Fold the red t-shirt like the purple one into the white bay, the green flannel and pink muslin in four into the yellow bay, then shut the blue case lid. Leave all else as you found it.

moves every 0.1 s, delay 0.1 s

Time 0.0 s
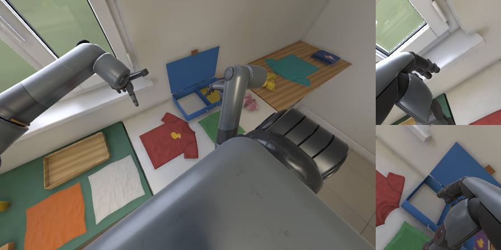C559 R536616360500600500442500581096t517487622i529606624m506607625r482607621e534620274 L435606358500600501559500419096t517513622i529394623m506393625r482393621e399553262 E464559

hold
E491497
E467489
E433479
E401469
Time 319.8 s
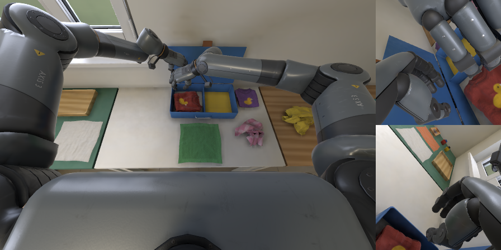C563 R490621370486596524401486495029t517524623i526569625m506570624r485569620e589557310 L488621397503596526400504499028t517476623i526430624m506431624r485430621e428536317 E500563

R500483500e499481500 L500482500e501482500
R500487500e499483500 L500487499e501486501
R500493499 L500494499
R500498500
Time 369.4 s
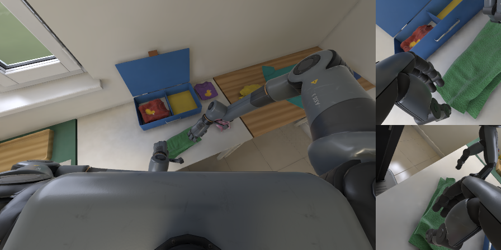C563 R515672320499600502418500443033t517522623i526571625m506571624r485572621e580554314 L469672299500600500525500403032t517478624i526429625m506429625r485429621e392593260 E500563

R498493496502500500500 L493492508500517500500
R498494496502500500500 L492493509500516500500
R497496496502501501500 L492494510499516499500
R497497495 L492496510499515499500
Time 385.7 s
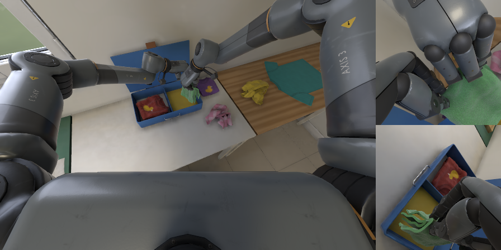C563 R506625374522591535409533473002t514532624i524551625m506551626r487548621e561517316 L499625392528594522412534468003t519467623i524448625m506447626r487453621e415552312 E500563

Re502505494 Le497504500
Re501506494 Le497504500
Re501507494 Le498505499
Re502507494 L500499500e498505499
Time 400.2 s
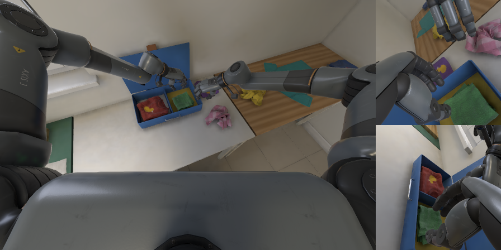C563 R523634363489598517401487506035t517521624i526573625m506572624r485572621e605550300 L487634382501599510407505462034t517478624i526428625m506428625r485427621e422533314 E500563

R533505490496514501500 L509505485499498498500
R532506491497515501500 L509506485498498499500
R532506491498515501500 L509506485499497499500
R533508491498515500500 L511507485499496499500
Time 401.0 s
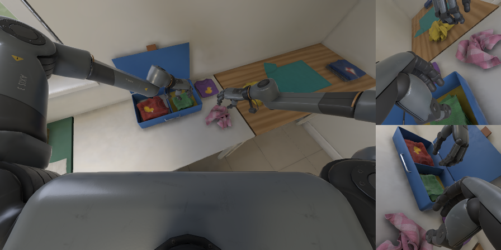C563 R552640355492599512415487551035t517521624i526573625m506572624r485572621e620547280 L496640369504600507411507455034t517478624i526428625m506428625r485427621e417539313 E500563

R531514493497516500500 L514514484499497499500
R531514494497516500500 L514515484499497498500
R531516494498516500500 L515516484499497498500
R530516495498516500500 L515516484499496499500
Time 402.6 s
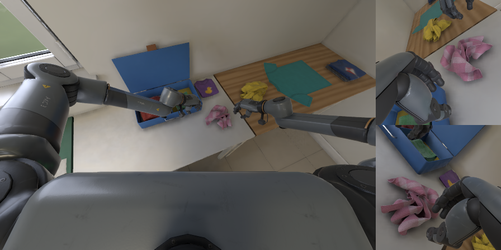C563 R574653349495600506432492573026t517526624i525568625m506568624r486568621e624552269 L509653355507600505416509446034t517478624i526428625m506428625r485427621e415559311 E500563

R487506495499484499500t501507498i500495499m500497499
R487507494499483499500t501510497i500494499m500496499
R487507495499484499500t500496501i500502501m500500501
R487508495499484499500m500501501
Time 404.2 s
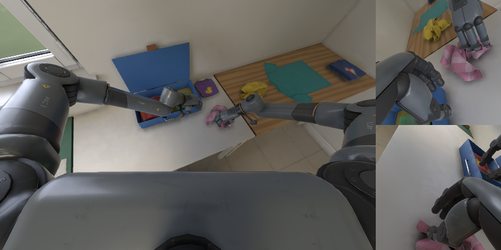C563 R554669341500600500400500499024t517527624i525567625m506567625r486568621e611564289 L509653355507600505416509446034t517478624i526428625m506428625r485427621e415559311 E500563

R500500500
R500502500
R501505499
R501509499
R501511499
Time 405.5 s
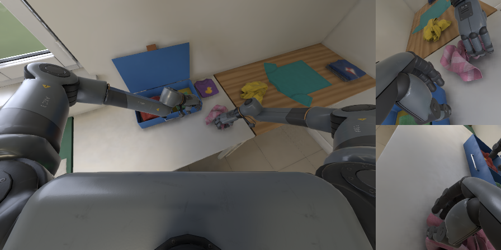C563 R555677341500600500400500499024t517527624i525567625m506567625r486568621e609570289 L509653356507600505416509446034t517478624i526428625m506428625r485427621e415559311 E500563

Rt500503500i500496500m500497500r500497500
Rt500506500i499494500m500495500r501494500
Ri499493500m500495500
Rt500505500i499493500m500495500r501494500
Rt500504500i499493499m500495500r501494500
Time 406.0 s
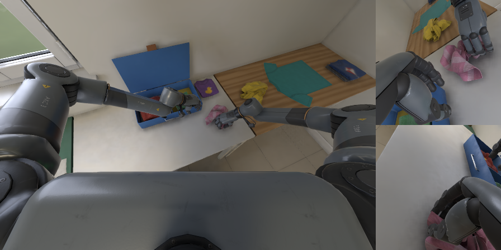C563 R555677341500600500400500499013t517532624i525561625m506562625r486562621e609570289 L509653355507600505416509446034t517478624i526428625m506428625r485427621e415559311 E500563

Rt500504500i499493499m500495500r501494500
Rt500505500i499494500m500495500r501494499
Rt500505500i500495500m500495500r501494499
Rt500505500i499495500m500495500r501494500
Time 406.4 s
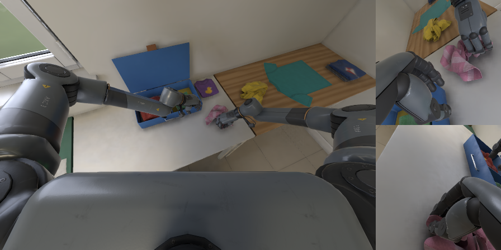C563 R555677341500600500400500499002t517537624i524554625m506556625r487555621e609570289 L509653355507600505416509446034t517478624i526428625m506428625r485427621e415559311 E500563

Rt500505500i500494499m500495500
Rt500507500m500494500r500495500
Rt500508499
Rt501512496i499493497m500497498
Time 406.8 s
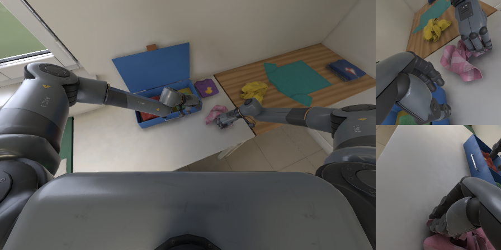C563 R555677341500600500400500499000t516537625i524551625m506551626r487549621e609570289 L509653355507600505416509446034t517478624i526428625m506428625r485427621e415559311 E500563

Rt503525491i499487495m500492496
Rt505535484i498481491m500489494
Rt506537483i498481491m500488494
hold
R499500500
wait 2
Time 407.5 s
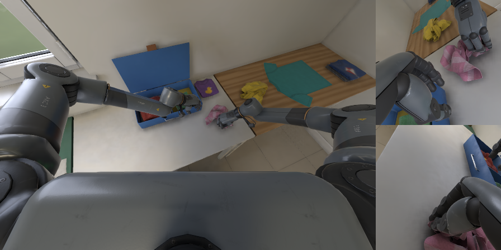C563 R555677341500600500400500499000t515540625i524548624m506551626r487548621e609570289 L509653355507600505416509446034t517478624i526428625m506428625r485427621e415559311 E500563

hold
R499500500
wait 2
R499499499
hold
R500500500
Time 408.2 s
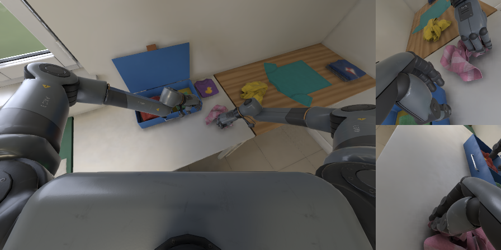C563 R554677340500600500400500499000t515540625i524548624m506551626r487548621e609570289 L509653355507600505416509446034t517478624i526428625m506428625r485427621e415559311 E500563

hold
hold
R499494500 L498498499
R499486500 L495497497
R500477500 L491495494
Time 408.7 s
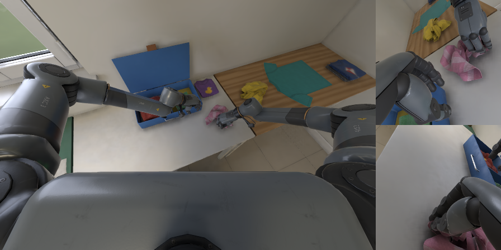C563 R554676340500600500400500499000t515540625i524548624m506551626r487548621e609569289 L508652355507600505416509446034t517478624i526428625m506428625r485427621e415559310 E500563

R500472499 L488493492
R500471500 L486492491
R500470500 L486493490
R499470500 L484493489
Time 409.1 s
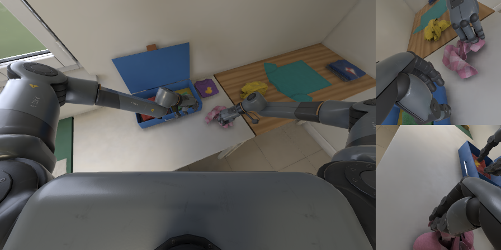C563 R554665341500600500400500499000t515540625i524548624m506551626r487548621e613561288 L503650352507600505416509446034t517478624i526428625m506428625r485427621e409556308 E500563

R499471500500500502500 L483493489501500499500
R498471500500501503500 L481492488502500498500
R496470499500502504500 L478491486502500497500
R494470498500502504500 L476490484502500496500
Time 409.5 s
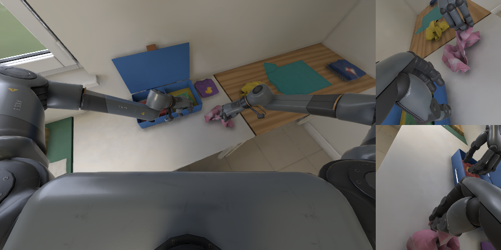C563 R554652341498600500400498499000t515540625i524548624m506551626r487548621e616553285 L496646347509599507416511446034t517478624i526428625m506428625r485427621e400555302 E500563

R492471498500502505500 L475491483502500496500
R490471498500502505500 L473491483502500496500
R489472497500501504500 L473492484502500496500
R488472497500501504500 L473493484502500497500
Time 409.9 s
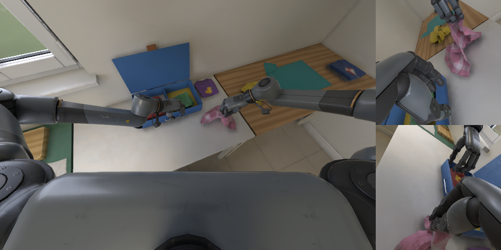C563 R550639340491600501400491502000t515540625i524548624m506551626r487548621e619547281 L485642341515598510417518447034t517478624i526428625m506428625r485427621e388555289 E500563

R487474496499502505500 L474494483502500497500
R486475496500502505500 L476496484502500496500
R487476496500502505500 L478498485502501496500
R486478496500502505500 L479500486502501496500
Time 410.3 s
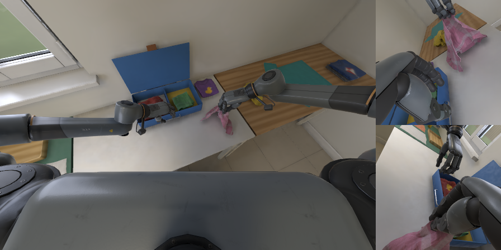C563 R544627338485599501401485504000t515540624i524548624m506551626r487548621e621543278 L474639334520597514419524447034t517478624i526428625m506428625r485427621e379556273 E500563

R485479496500502505500e501490497 L480501487502500497500
R483479495500501505500e502492496 L480501487502500497500
R482480495501501505500e501495497 L481501487502500496500
R480481493501502505500e501498496 L481501487502500496500
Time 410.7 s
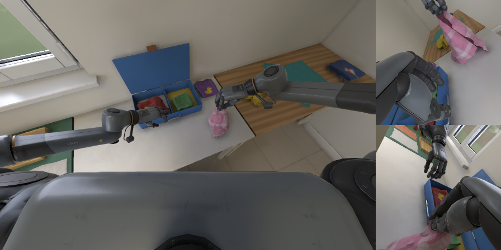C563 R537618336478597502403477507000t515541624i524549624m506551626r487548621e622540276 L465639328525595517419530449034t517478624i526428625m506428625r485427621e375559258 E500563

R478481493501502505500e500498498 L481500487502500497500
R477483493500501505500 L483501487502500497500
R476483494500501505500 L484501489502499497500
R475484493500502505500 L484501490502499496500
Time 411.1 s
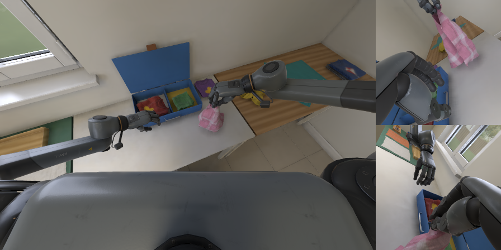C563 R528608333470595503405470509000t515541624i524549624m506551626r487548621e622538275 L457638322530593520421536450034t517478624i526428625m506428625r485427621e373559244 E500563

R475485492501502505500 L484501490502500496500
R479488493501501504500 L487501491
R484492495500501503500 L492500494501500499500
R492496498 L497500497501500499500
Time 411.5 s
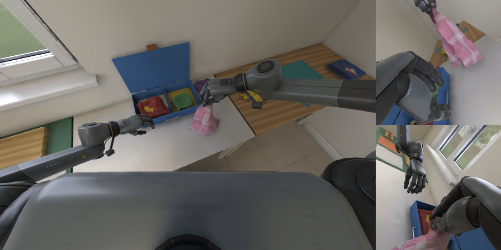C563 R517602330464593505407464511000t515541624i524549624m506551626r487548621e621538277 L451639318534591522423541451034t517478624i526428625m506428625r485427621e374560235 E500563

R498499499500500501500
hold
hold
hold
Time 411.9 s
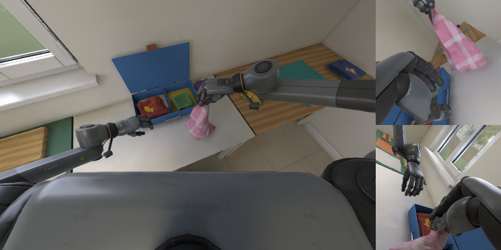C563 R515601329463593505408463511000t515541624i524549624m506551626r487548621e621538277 L450638317535591523424542451034t517478624i526428625m506428625r485427621e374560233 E500563

hold
hold
hold
hold
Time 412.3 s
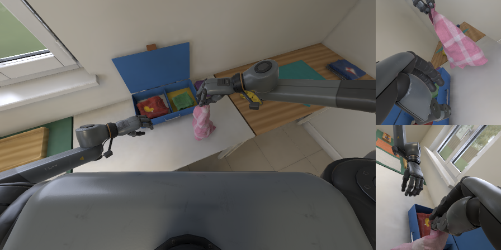C563 R515601329463593505408463511000t515541624i524549624m506551626r487548621e621538277 L450639317535591523424542451034t517478624i526428625m506428625r485427621e374560233 E500563

hold
R500500500
hold
hold
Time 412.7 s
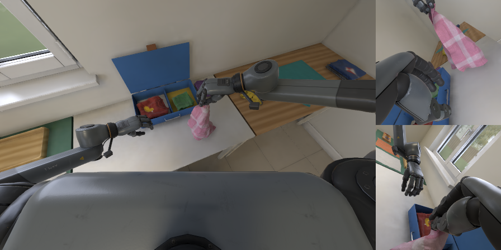C563 R515601329463593505408463511000t515541624i524549624m506551626r487548621e621538277 L450638317535591523424542451034t517478624i526428625m506428625r485427621e374560233 E500563

hold
hold
hold
hold
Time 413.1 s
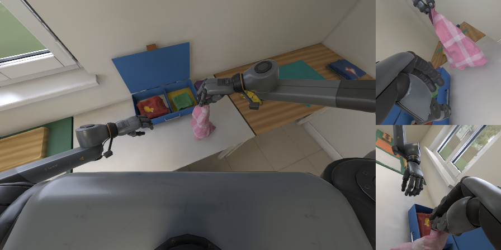C563 R515601329463593505408463511000t515541624i524549624m506551626r487548621e621538277 L450638317535591523424542451034t517478624i526428625m506428625r485427621e374560233 E500563

hold
hold
hold
hold
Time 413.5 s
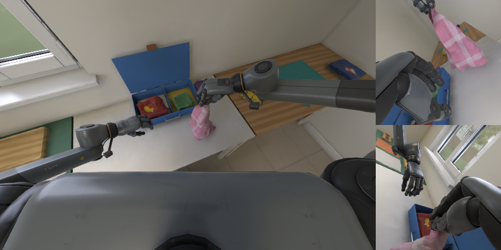C563 R515601329463593505408463511000t515541624i524549624m506551626r487548621e621538277 L450639317535591523424542451034t517478624i526428625m506428625r485427621e374560233 E500563

hold
hold
hold
hold
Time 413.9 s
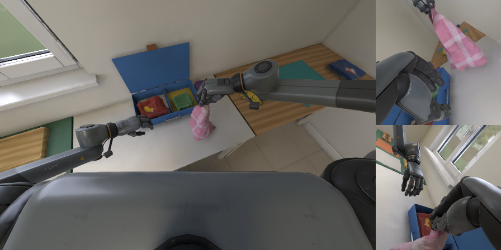C563 R515601329463593505408463511000t515541624i524549624m506551626r487548621e621538277 L450638317535591523424542451034t517478624i526428625m506428625r485427621e374560233 E500563

hold
hold
R500499500500497499500
R500499500500494498500
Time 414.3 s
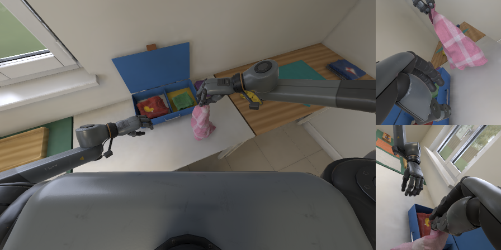C563 R515601329463593505408463511000t515541624i524549624m506551626r487548621e621538277 L450639317535591523424542451034t517478624i526428625m506428625r485427621e374560233 E500563

R499498501501491498500
R499497501501488497500
R498497501501486497500
R498497501500486497500
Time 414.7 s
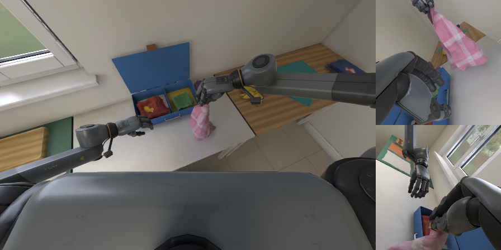C563 R515600330466594501406466498000t515541624i524549624m506551626r487548621e619538281 L450638317535591523424542451034t517478624i526428625m506428625r485427621e374560233 E500563

R499497501500487496500
R499497500501487496500
R498497500501486497500
R498497501501486497500
